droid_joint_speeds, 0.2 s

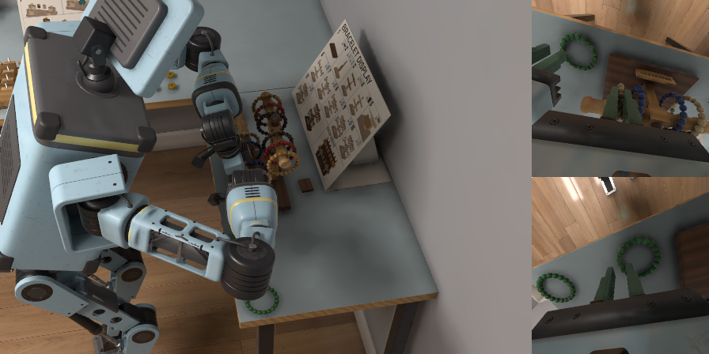R joints 114 47 -108 125 -102 75 -85, 389 -192 43, 0 0 -100, 27 96 0, 20. L joints 108 7 -90 108 -113 93 -85, 413 -51 110, 26 -3 -97, 10 99 0, 10. Torso joints 417. Base. Camera 92 -1253 1481, 21 64 -74, 96 -29 1

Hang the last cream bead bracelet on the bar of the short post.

[-0.18, -0.05, -0.07, -0.10, -0.20, -0.11, 0.01, 0.81, -0.03, 0.00, -0.03, 0.00, -0.03, -0.02, 0.00, 1.00, 0.000, 0.000, 0.000, 0.00]
